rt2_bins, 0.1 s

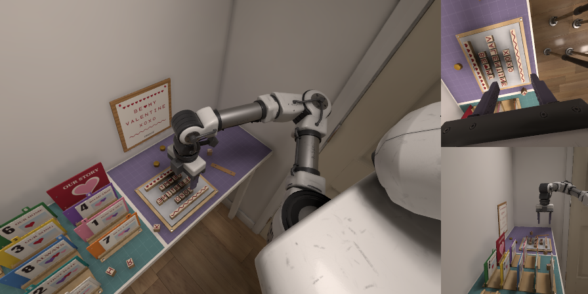R 559 109 172, 0 0 -100, -96 -26 0, 60. Base. Camera 218 287 780, 50 -43 -75, -52 -85 14

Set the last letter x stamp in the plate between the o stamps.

0 128 128 129 128 128 128 116 128 128 128
